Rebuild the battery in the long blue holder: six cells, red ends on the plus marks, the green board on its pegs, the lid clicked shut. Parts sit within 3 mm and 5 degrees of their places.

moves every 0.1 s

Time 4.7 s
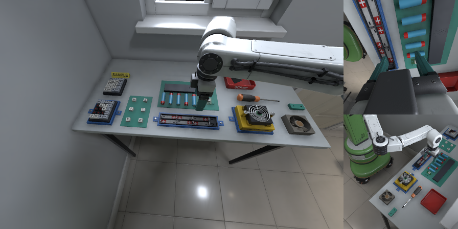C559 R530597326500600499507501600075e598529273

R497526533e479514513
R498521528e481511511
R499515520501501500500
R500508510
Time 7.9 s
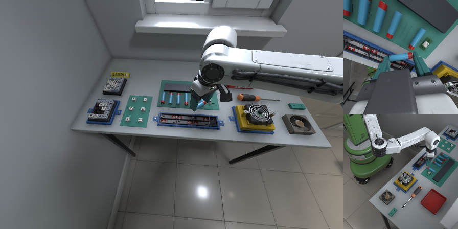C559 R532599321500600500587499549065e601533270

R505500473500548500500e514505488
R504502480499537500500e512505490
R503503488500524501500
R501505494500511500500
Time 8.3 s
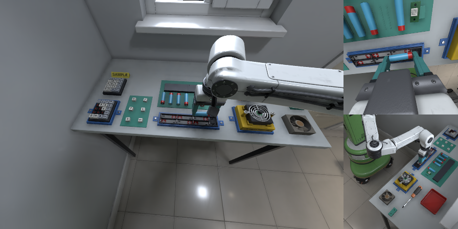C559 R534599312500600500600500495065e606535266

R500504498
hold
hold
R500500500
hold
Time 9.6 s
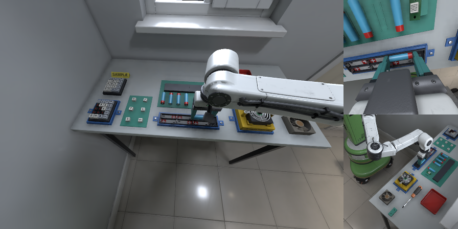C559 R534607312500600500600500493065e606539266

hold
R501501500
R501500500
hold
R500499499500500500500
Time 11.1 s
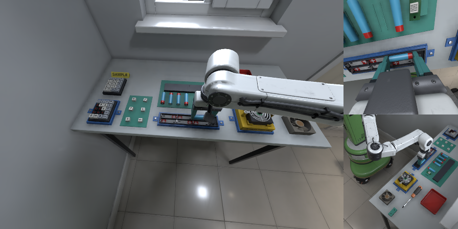C559 R534606312500600500600500493065e606539266

hold
hold
R500497500
R500491500
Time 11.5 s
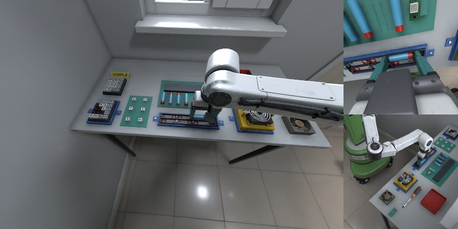C559 R534606312500600500600500493076e606539266

R501489503500494500500
R502492509500483500500e498490503
R502496516500470500500e496489505
R504498523500458500500e493491507
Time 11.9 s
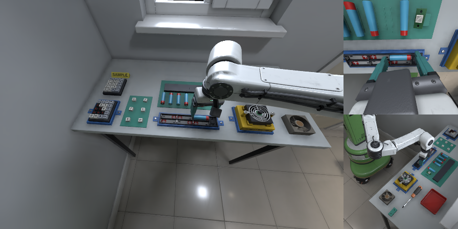C559 R535603316500600500599500517076e605535267

R504498527500450500500e490492509
R505499528500447500500e489494509
R505500528500447500500e489495509
R505500528500447500500e487497510
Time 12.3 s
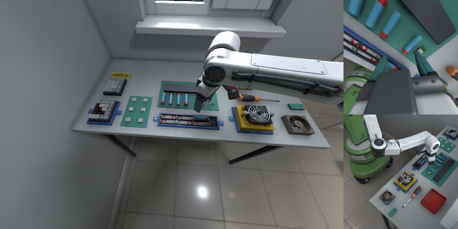C559 R537603328500600500560500580076e600533271

R504501525500452500500e488497509
R504504520501463500500
R502506512501476500500
hold
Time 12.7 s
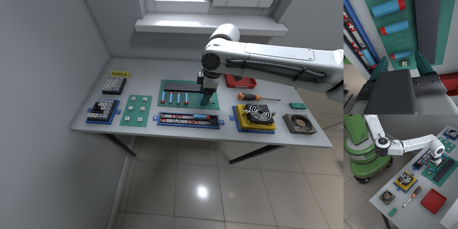C559 R538603336500600500509500600076e596532274

hold
R500500500500500500500
hold
hold
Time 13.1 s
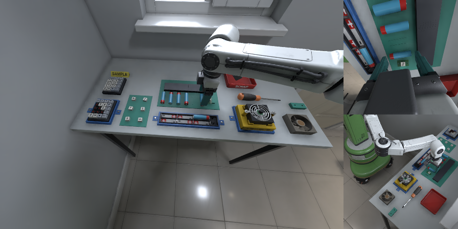C559 R538603337500600500507500600076e596532274

R500505499
R499510499
R499508499500501500500
hold
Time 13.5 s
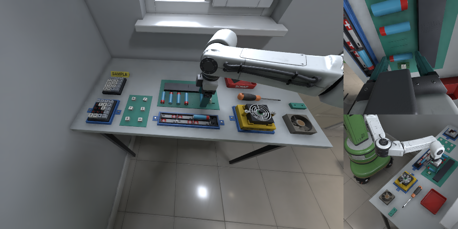C559 R538606336500600500507500600076e596534274

hold
R501500500500500500482
hold
hold
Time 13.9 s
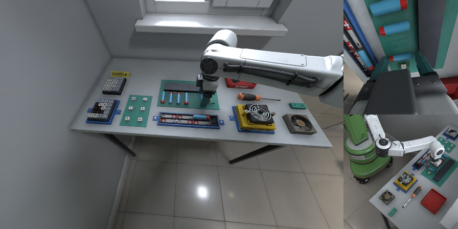C559 R538606337500600500508500600076e596534274

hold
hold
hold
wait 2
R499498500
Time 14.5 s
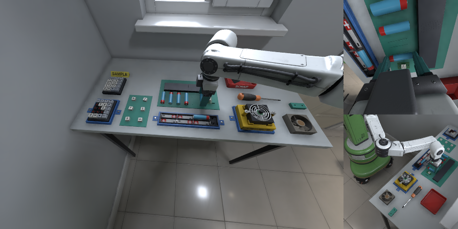C559 R538606337500600500508500600065e596534274

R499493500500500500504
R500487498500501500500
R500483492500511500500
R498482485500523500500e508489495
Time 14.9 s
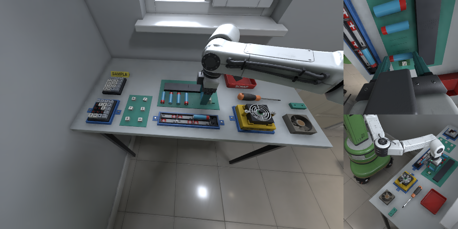C559 R538602335500600500514500599065e597532273

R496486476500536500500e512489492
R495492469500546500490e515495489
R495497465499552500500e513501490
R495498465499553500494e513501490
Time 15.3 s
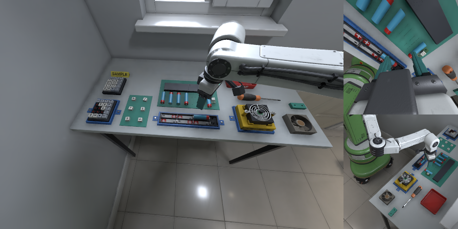C559 R536598323500600501570499572059e603530269

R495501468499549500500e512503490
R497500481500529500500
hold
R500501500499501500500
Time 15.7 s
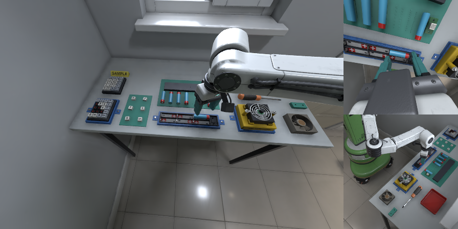C559 R535597315500600501594499534057e606529267

hold
hold
R503500506500489500518
R507501513500476500500
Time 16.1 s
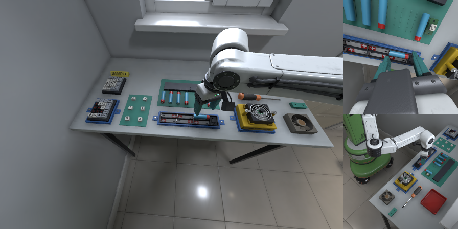C559 R536597316500600500592500539066e606529267

R512501521501464500500
R515501526501455500500e497496503
R516501528501450499500e495494505
R515501528501449499500e494497504
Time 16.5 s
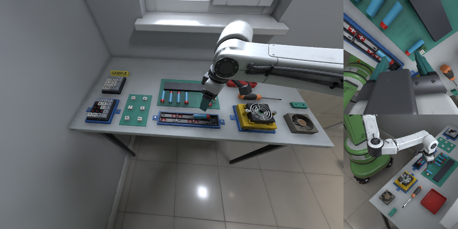C559 R541597326500600501552499585075e604528268

R514501525501456500500e495500505
R511502519500467500500
R506501510500481500500
hold
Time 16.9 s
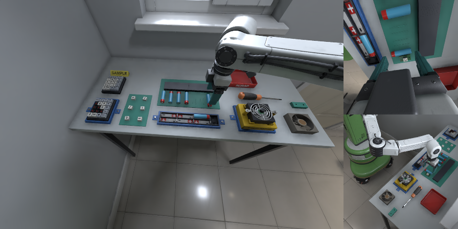C559 R546598334500600501505499600075e602528269

R500500500
hold
hold
R500500500500499500500
R500503500
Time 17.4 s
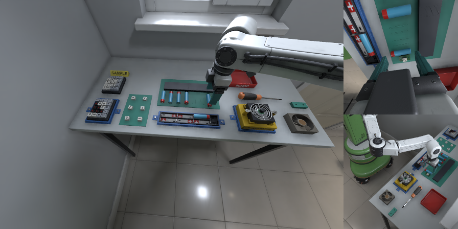C559 R546598334500600501504499600075e602528270

R500510499498499500500
R501515499497500500500
R501515500
R500510500
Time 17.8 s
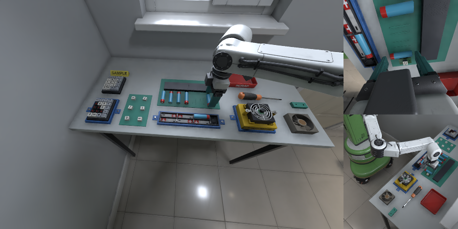C559 R546602334500600498503502600075e601531270

hold
hold
hold
R500500500500500500482
hold
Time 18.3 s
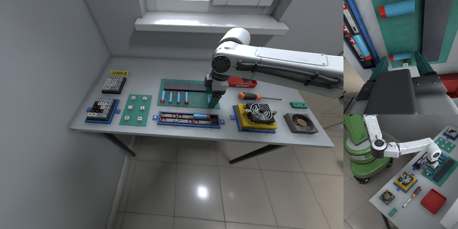C559 R546604334500600498503502600075e601532270

hold
hold
hold
hold
R500497500
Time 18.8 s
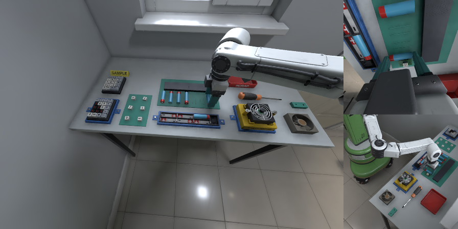C559 R546604334500600498503502600065e601532270

R500491500500500500504
R499485498500503500500
R497483493500511500500e504487497
R494484486500522500500e505487497
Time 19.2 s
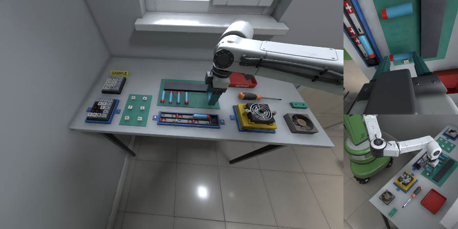C559 R545600333500600499510501599065e602530270

R492489480500533500500e508491494
R490495475500540500500
R489496474500543499500
R488500474500544500500
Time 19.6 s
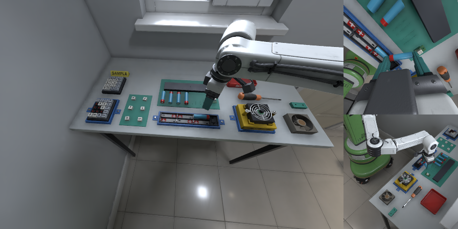C559 R542597325500600500554501584065e606528267

R488500474500543500500e506500495
R489500474500543500500e505498496
R489500474500544500500
R490500476500541500500
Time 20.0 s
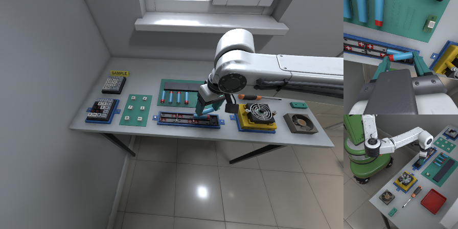C559 R537597314500600500594500535065e608528265

R492501481500532500500
R494502487500522500500
R497504493499511500500
R499505498
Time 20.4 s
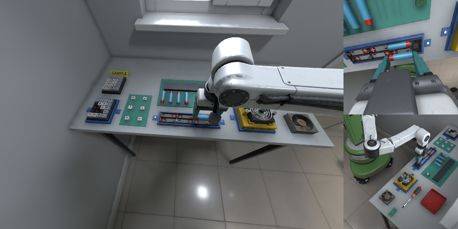C559 R534598306500600500600500493065e609530264

hold
hold
hold
R500505500
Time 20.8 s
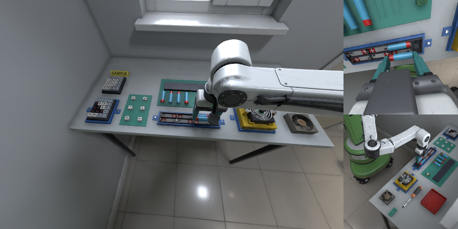C559 R534599306500600500600500493065e608531264

R500509500
R500510500501500500500
R500508500e501502499
R501508500
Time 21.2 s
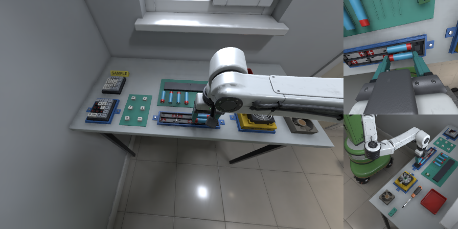C559 R534602306500600500600500493065e608533264

R500508500
R500508500
hold
R500502499
R500500499
hold
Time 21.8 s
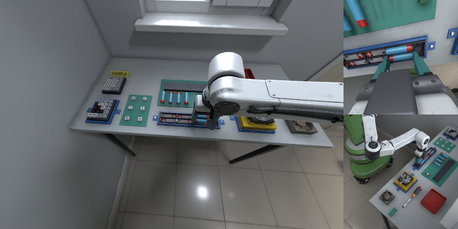C559 R534605306500600501600500493065e608534264

hold
R500500500499500500510
R500500500499500500506
hold
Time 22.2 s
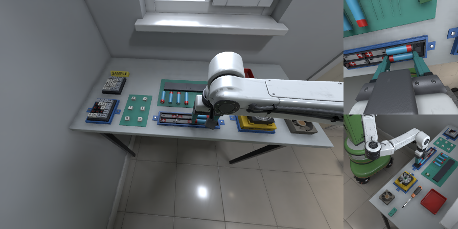C559 R534605306500600500600500493065e608534264

hold
hold
hold
R500498500
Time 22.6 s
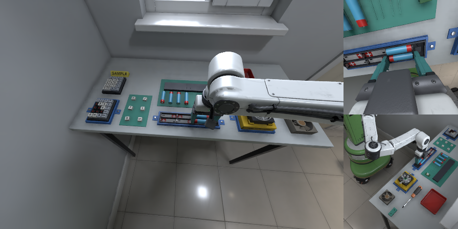C559 R534605306500600500600500493071e608534264

R500495500
R500493500
R500492502
R500492504
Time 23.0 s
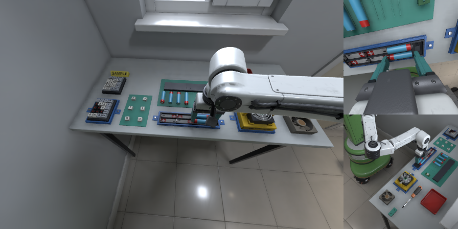C559 R534602307500600500600500493071e608533264

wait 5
R500500499
hold
hold
hold
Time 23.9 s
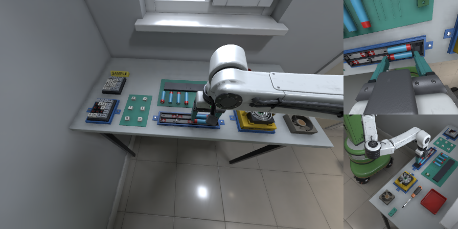C559 R534601307500600500600500493071e608532265

R500500502500500500472
R500500504
R500500504
R500501503
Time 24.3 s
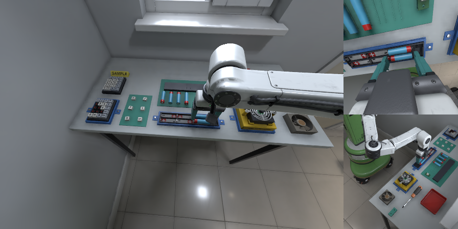C559 R534602309500600500600500493069e608533265

R500504501
R500506500
R500507500
R500507500
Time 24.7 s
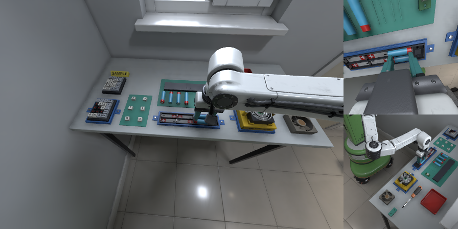C559 R534604309500600500600500493042e607534265

R500508500
R500509500
R500506500500500500500
R500503500
R500502500e499498501
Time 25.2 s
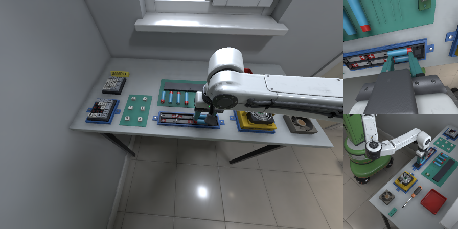C559 R534604309500600500600500493042e607534265

hold
hold
R500496500500500500533
R499491501500498500500
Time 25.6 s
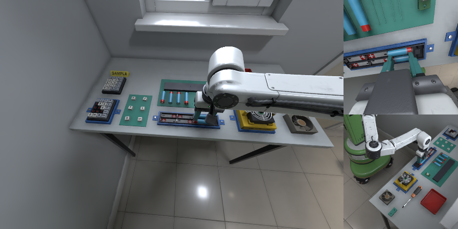C559 R534603309500600500600500493043e607533265

R492491507500489500500
R484496515500477500500
R474499525500464500500e473495522
R466499531500453500500e462495528
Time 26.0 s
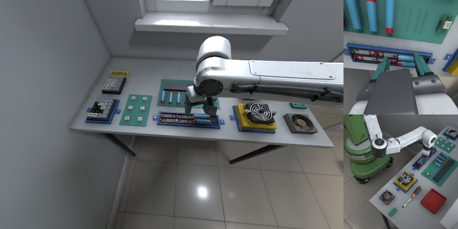C559 R526601317500600500594500533072e601531271

R462499534500448500500e457498528
R462499535501447500500e456499525
R462500535501447500500e454499523
R463501533501448500500e454501520
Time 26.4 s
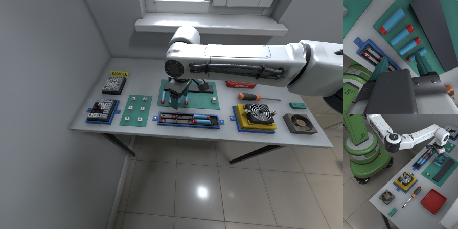C559 R509601332500600500544500590075e582530282

R470502527501458500500e462504514
R479504520500470500500e471504509
R490506510500483500500e484503505
R497502503
